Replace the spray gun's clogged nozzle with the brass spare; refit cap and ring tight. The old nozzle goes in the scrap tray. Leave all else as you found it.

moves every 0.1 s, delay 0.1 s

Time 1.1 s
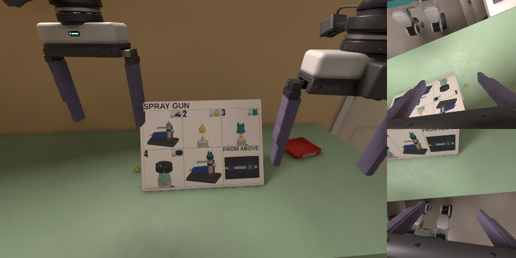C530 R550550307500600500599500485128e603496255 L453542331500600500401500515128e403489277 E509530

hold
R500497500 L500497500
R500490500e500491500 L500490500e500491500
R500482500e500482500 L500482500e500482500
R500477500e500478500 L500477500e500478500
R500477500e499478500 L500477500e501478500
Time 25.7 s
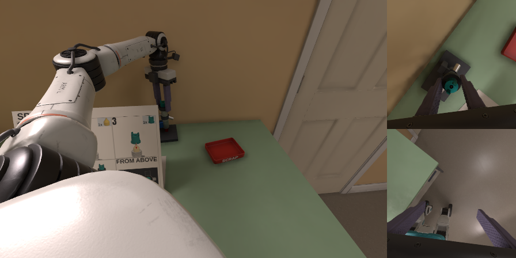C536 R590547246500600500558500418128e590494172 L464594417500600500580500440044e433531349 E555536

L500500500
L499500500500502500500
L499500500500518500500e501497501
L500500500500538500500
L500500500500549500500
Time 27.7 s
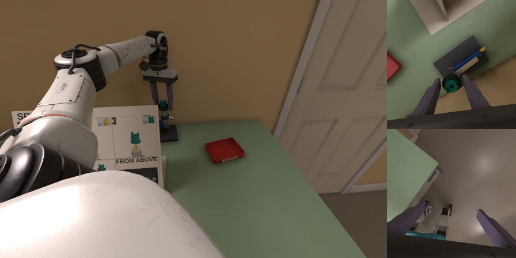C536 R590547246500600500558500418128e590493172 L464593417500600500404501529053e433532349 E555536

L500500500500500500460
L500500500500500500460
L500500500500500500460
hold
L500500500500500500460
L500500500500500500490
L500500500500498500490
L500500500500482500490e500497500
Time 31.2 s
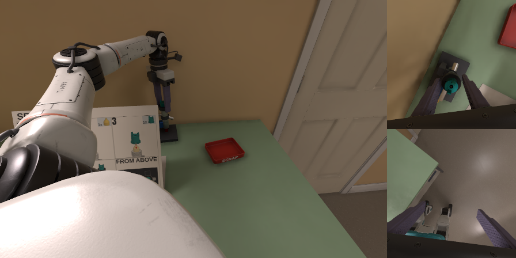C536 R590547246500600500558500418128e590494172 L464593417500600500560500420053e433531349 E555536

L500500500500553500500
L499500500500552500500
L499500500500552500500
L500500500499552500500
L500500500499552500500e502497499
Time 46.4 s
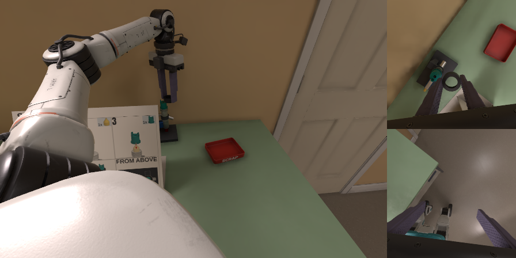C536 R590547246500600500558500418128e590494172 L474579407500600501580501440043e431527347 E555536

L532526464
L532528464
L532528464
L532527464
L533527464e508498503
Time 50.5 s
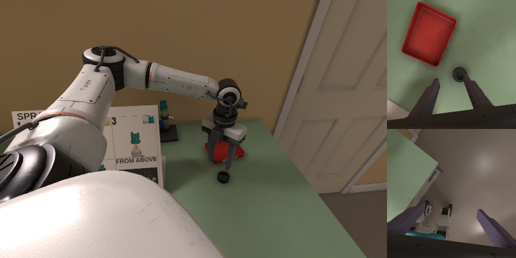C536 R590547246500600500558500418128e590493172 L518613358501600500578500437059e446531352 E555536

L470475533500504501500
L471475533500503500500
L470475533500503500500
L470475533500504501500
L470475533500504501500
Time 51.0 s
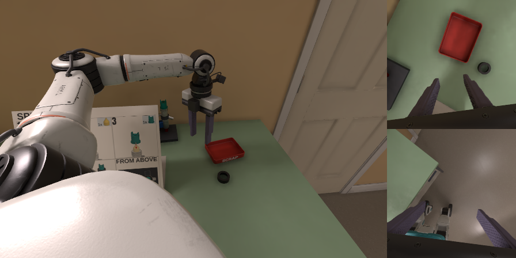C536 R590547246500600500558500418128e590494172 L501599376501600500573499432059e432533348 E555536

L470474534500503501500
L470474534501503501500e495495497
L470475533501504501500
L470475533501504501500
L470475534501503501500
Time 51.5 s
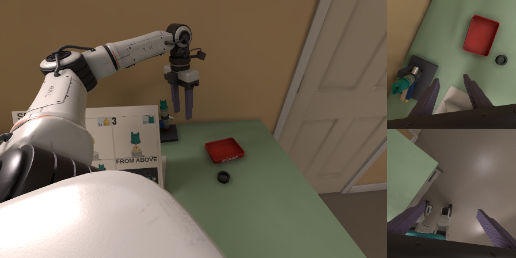C536 R590547246500600500558500418128e590494172 L483583396501600500568499426059e428532347 E555536

L470476534500503501500
L470480535501504501500
L471488534501504501500
L474498530501503501500
L481507523501502501500
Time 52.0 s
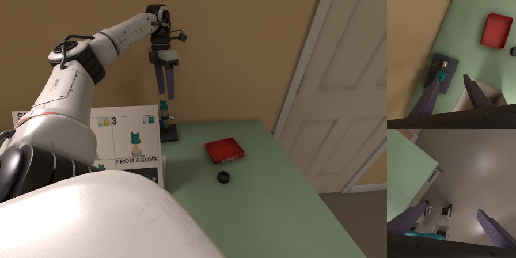C536 R590547246500600500558500418128e590494172 L468575412501600499563498422059e433528348 E555536

L490513514
L497513506501501501500
L499507502
L500502500
hold
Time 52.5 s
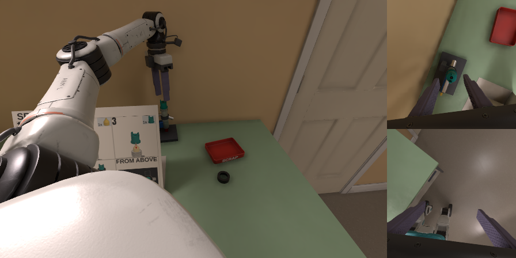C536 R590547246500600500558500418128e590493172 L464580417500600499562499421059e436528349 E555536

hold
L500507500
L500514500
L500518500
L500519500
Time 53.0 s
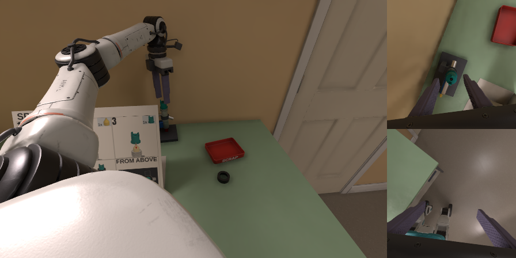C536 R590547246500600500558500418128e590493172 L464584417500600500562500421059e435529349 E555536

L500517500
L500512500
L501506500
L500502500
hold
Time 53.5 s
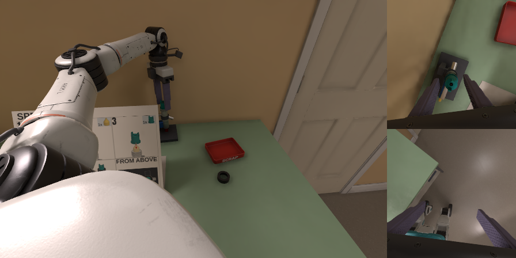C536 R590547246500600500558500418128e590494172 L464590417500600500562500421059e434532349 E555536

hold
L500500500500500500460
L500500500500500500460
L500500500500500500460
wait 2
L500500500500500500460
L500500500500500500468
hold
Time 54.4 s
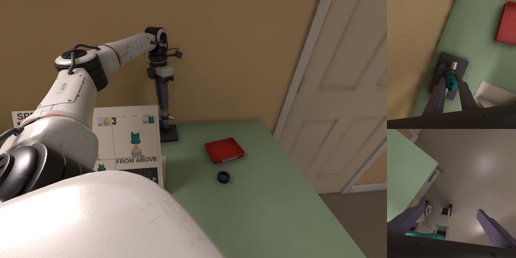C536 R590547246500600500558500418128e590493172 L464590417500600500562500421027e434532349 E555536

L500498500
L500490500e501494499
L501481500e504491500
L503474499e506491500
L507474497e506489499
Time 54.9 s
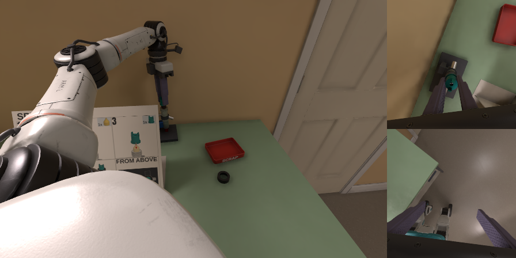C536 R590547246500600500558500418128e590493172 L464585417500600500562500421027e434530349 E555536

L520482491e505493500
L532493484e503498500
L538503478e499502499
L539509471e496503499
L535516465
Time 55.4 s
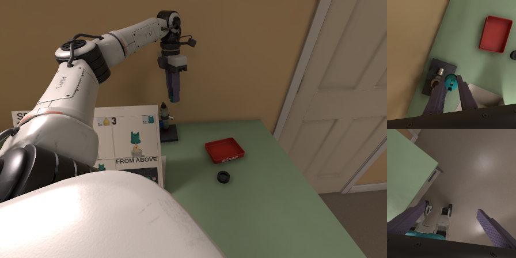C536 R590547246500600500558500418128e590493172 L481580407499600500562501421027e436527349 E555536

L529521462
L522525459
L516527458
L513529457
L511530457
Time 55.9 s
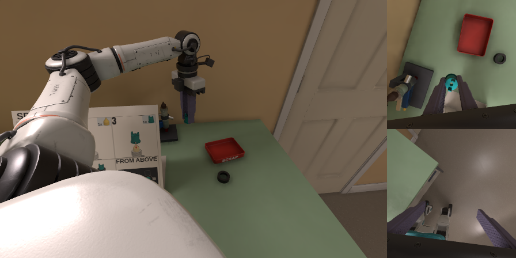C536 R590547246500600500558500418128e590493172 L492592387499600501562501421027e430532348 E555536

L511530457
L511530457
L511530457
L511530458
L511529459
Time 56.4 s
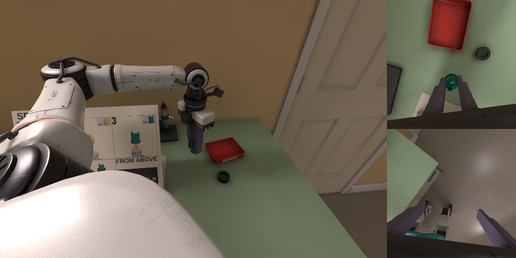C536 R590547246500600500558500418128e590493172 L498609364500600500562501421027e426537346 E555536

L510529463e507497502
L507531475
L503530488
L500524495
L500515499
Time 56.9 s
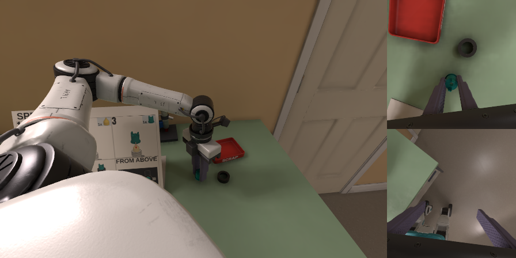C536 R590547246500600500558500418128e590493172 L502625350499600500562500421027e430537348 E555536

hold
L500501500
L500500500
hold
L500500500500500500517
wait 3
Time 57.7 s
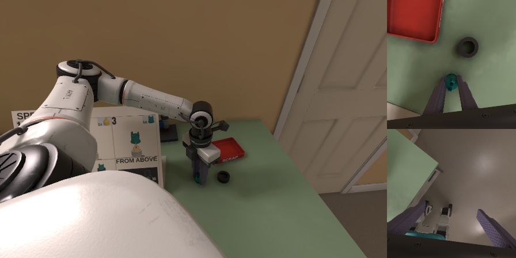C536 R590547246500600500558500418128e590493172 L502628350500600500562500421027e430537348 E555536

hold
hold
L500498501
L500490501
L500480500
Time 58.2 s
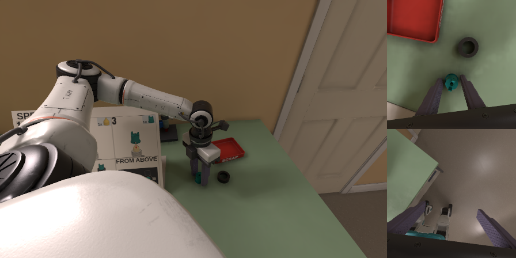C536 R590547246500600500558500418128e590493172 L502627350500600500562500421044e430537348 E555536

L500472499
L499468502
L494465511
L489463520
L484463528
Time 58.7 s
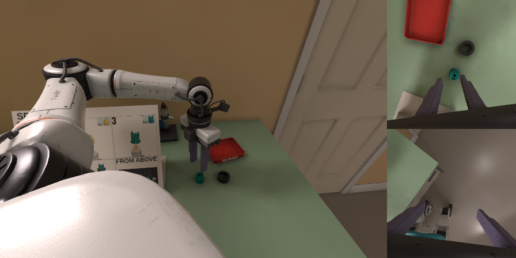C536 R590547246500600500558500418128e590493172 L500610353501600500562500421044e426537346 E555536

L481464534
L480465536
L479465536
L479464536
L480465537
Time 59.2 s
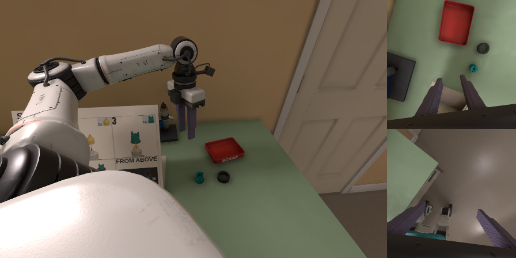C536 R590547246500600500558500418128e590493172 L490590371501600499562499421044e421537344 E555536

L479470540
L477477543
L475486546
L473494548
L473499549e513490504
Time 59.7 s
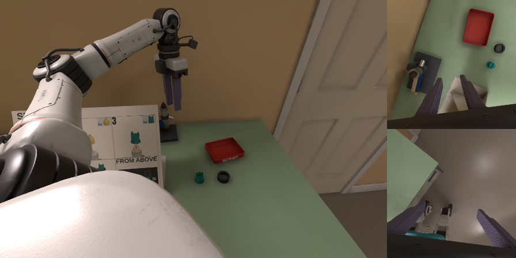C536 R590547246500600500558500418128e590493172 L477577394501600498562498421044e425534345 E555536

L474501548e518487506
L477503542e520488506
L482507535
L489512522
L495516510
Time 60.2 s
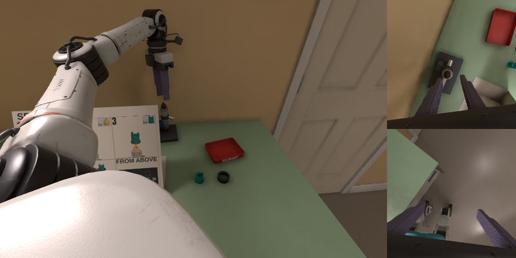C536 R590547246500600500558500418128e590493172 L464579416501600498562498421044e435528349 E555536

L498511505
L499504502
hold
hold
L500509500
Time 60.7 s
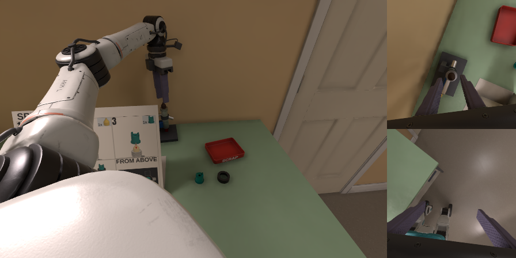C536 R590547246500600500558500418128e590494172 L464582417500600500562500421044e436529349 E555536

L500519500
L500522500
L500518500
L500510500
hold
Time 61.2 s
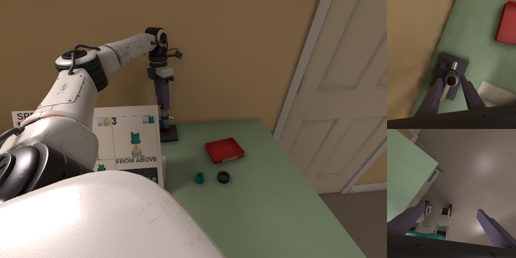C536 R590547246500600500558500418128e590493172 L464591417500600500562500421044e434532349 E555536

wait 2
L500500500500500500460
L500500500500500500460
L500500500500500500460
L500500500500500500464
hold
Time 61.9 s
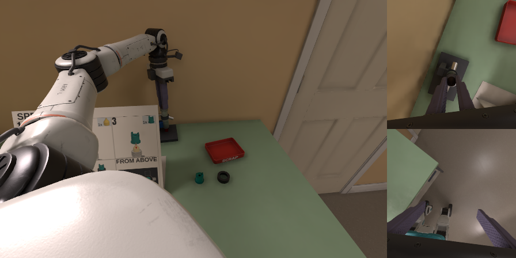C536 R590547246500600500558500418128e590493172 L464591417500600500562500421020e434532349 E555536

hold
L500495500
L500486500
L503477499
L506473497
L515480493
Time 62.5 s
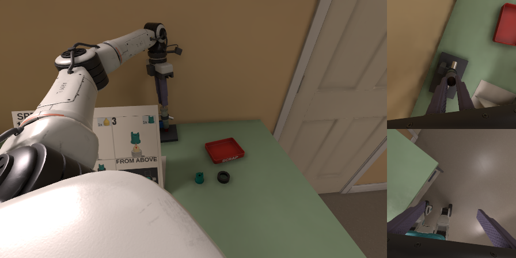C536 R590547246500600500558500418128e590493172 L464586417500600500562500421020e435531349 E555536

L528492487
L539504482
L543515479
L543522479
L542526480e507501501
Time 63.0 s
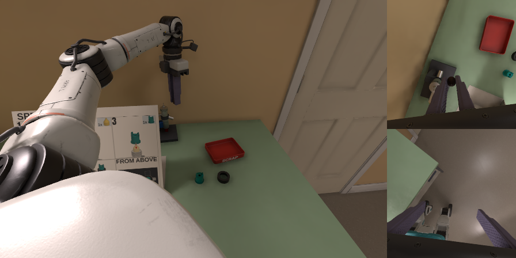C536 R590547246500600500558500418128e590493172 L480584410499600500562501421020e437530350 E555536

L542527480
L542526480
L542526480
L542526480
L542526480
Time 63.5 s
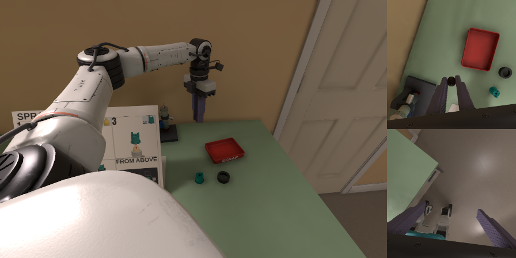C536 R590547246500600500558500418128e590493172 L503598399499600500562500421020e445531352 E555536

L541526481
L539527482
L535527483
L525525488e521505500
L513522494
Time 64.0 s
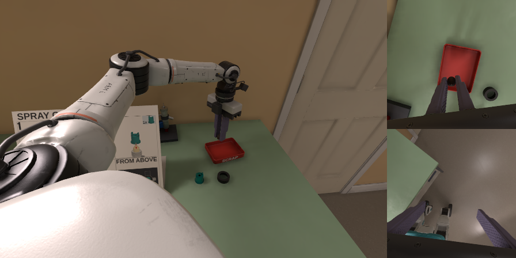C536 R590547246500600500558500418128e590493172 L525613388499600500562500421020e460534353 E555536

L504514498
L500506500
hold
hold
L500505500
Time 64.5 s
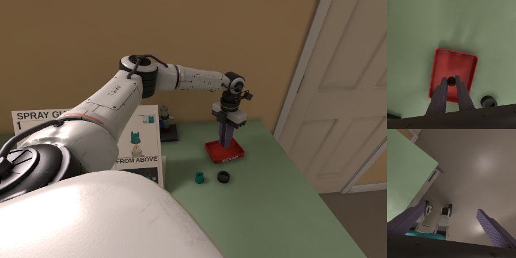C536 R590547246500600500558500418128e590493172 L529620387500600500562500421020e463536353 E555536

L500511500
L500514500
L500513500
L500512500
L501510500
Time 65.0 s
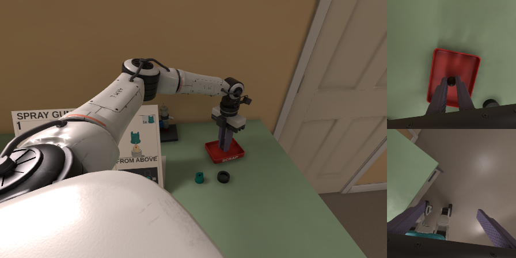C536 R590547246500600500558500418128e590493172 L528625386500600499562500421020e464538353 E555536

L500506500
hold
hold
L500500500500500500524
hold
hold
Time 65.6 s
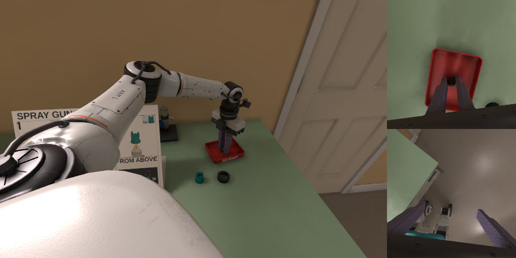C536 R590547246500600500558500418128e590493172 L529628387500600500562500421020e465539353 E555536

hold
hold
hold
L500495500
L500486500
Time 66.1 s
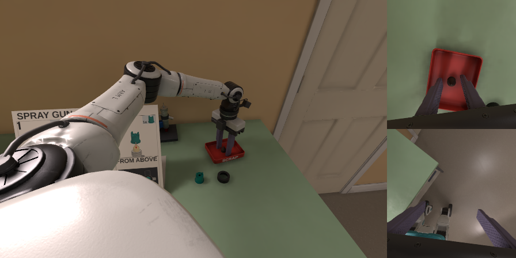C536 R590547246500600500558500418128e590493172 L529628386500600500562500421044e465539353 E555536

L500476501
L499468501501501498500
L494462502501503496500
L486457505502505495500
L481454507503506494500
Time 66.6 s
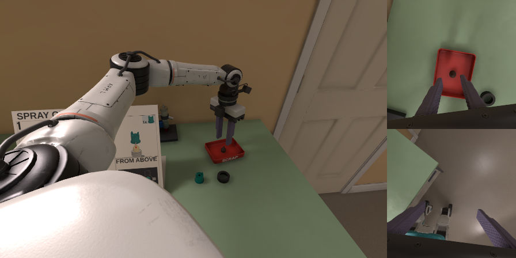C536 R590547246500600500558500418128e590493172 L527611387504600501559499419044e459534353 E555536

L478453508503507494500e464488495
L478453508502507493500
L478454508502506493500
L477454509503506494500
L477453509504506494500
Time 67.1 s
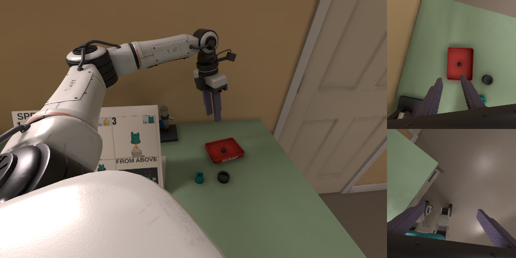C536 R590547246500600500558500418128e590493172 L515585392518598506548497413044e440530350 E555536

L478453508504506494500
L478453508503506494500
L478455508503506494500
L479457508504506495500
L483464507504505496500
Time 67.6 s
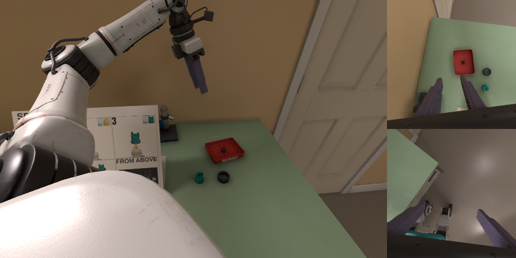C536 R590547246500600500558500418128e590494172 L502559396531594511537498407044e430530347 E555536

L488475505502503497500
L493486503501502499500
L498494501501501500500
hold
hold
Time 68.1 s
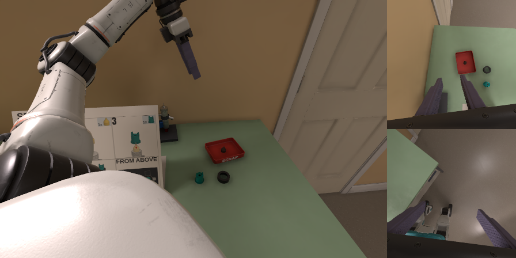C536 R590547246500600500558500418128e590493172 L498549398535593512533500405044e429528346 E555536

hold
B500500502
B500500509
B500500519
L499501501 B500500530
R499500501 L498501501 B500500539
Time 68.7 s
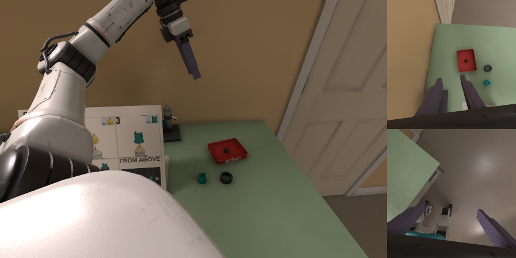C536 R590547246500600500558500418128e590493172 L498549398535593512533500406044e428528347 E555536

L498500500 B500500548
B500500556
B500500562
R500500501 L499500500 B500500568
B500500573
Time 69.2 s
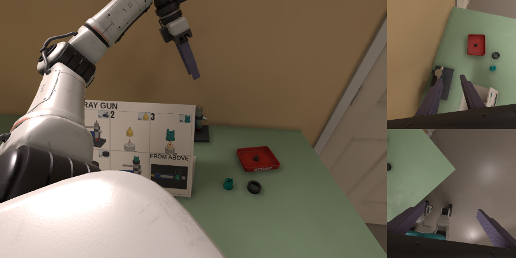C536 R590547246500600500558500418128e590493172 L497550398535593512533500406044e428528346 E555536

L499500500500499500500 B500500576
B500500578
L500500500 B500500579
B500500578
B500500576
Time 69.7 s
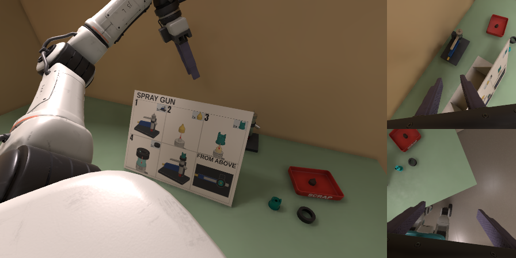C536 R590547246500600500558500418128e590493172 L497550398535593513534500406044e428529346 E555536

B500500572
B500500568
B500500562
B500500555
L501500500 B500500547
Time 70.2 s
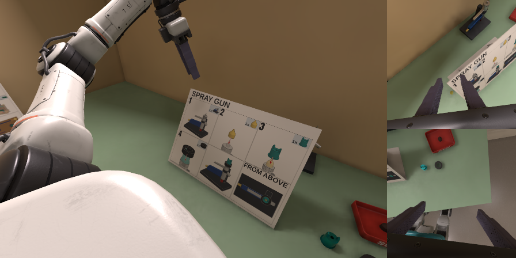C536 R590547246500600500558500418128e590493172 L497550398535593513534500406044e428529346 E555536

R500500499 B500500539
B500500529
L501500499 B500500519
L502500499500501500500 B500500509
R501500499
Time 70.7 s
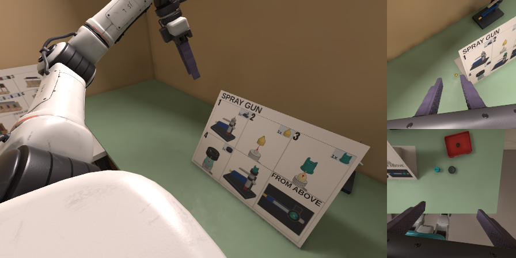C536 R590547246500600500558500418128e590493172 L497550398535593513533500406044e428529346 E555536

hold
hold
hold
L501509500500505500500
L502519500499511500500
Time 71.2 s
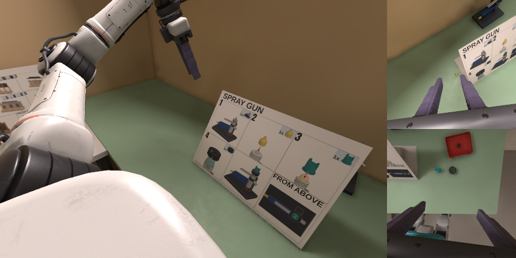C536 R590547246500600500558500418128e590494172 L498550398536593512533500406044e428528346 E555536

L503531500499517500500
L504540500499522500500
L504545500499526499500
L504547500499527497500
L505548500499528496500
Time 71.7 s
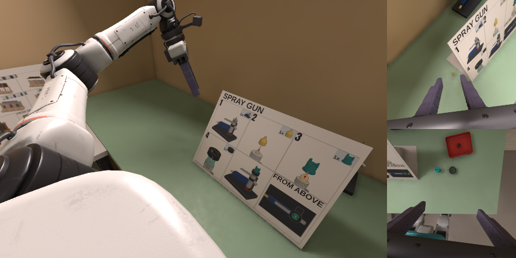C536 R590547246500600500558500418128e590494172 L500570398538592495493498400044e429533347 E555536

L505548500499527495500
L506548499499526494500
L507547498500523494500
L510547498501514496500
L511547498e511509503
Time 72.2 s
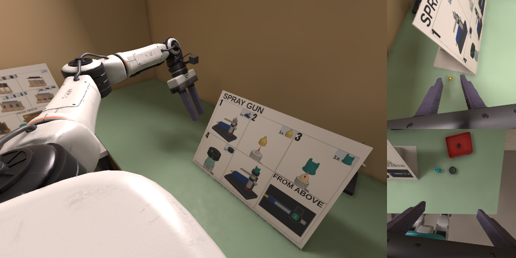C536 R590547246500600500558500418128e590494172 L503594397540589476451499413044e436537350 E555536

L511543498e509507502
L511537498
L508528498
L506518498
L503508499
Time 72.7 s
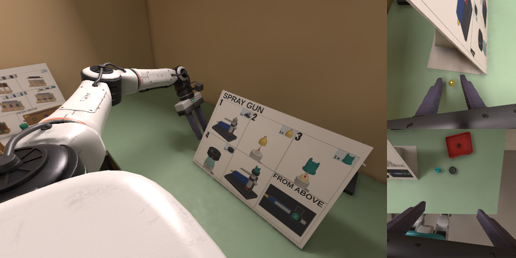C536 R590547246500600500558500418128e590493172 L508616396540588475447500415044e441541351 E555536

L501502500
hold
hold
L500509500
L500519500
L500522500
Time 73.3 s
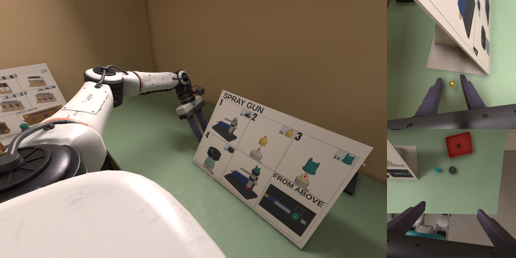C536 R590547246500600500558500418128e590493172 L509621396540588475447500415044e443544352 E555536

L500519501
L500511500
hold
hold
hold
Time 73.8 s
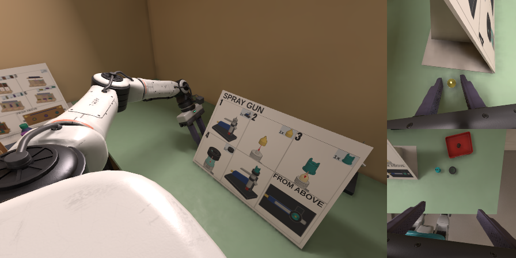C536 R590547246500600500558500418128e590493172 L509627396540588475447500415044e444545352 E555536

L500500500500500500460
L500500500500500500460
L500500500500500500460
hold
L500500500500500500471
hold
L500498500
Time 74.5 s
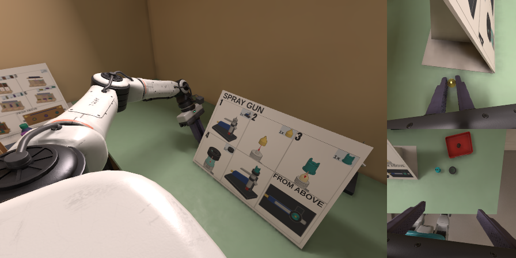C536 R590547246500600500558500418128e590493172 L509627396540588475447500415020e444545352 E555536

L500490500
L498478501
L494465502
L490455502
L489449502
